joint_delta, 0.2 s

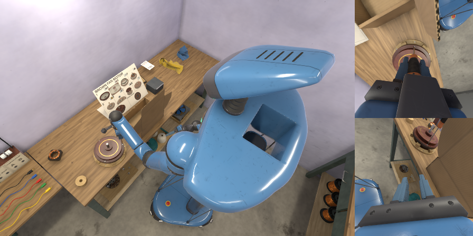R joints 6 -37 114 58 -54 61, 318 -89 128, 56 63 -55, 81 -26 52, 30. L joints -9 23 87 0 -109 -113, 562 138 200, 2 0 -100, -85 53 -2, 30. Torso joints 824. Base. Camera -8 502 1380, 25 -51 -83, -80 -58 11

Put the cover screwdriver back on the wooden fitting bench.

R502500502499497501500 L500501518505483552470 B500500500
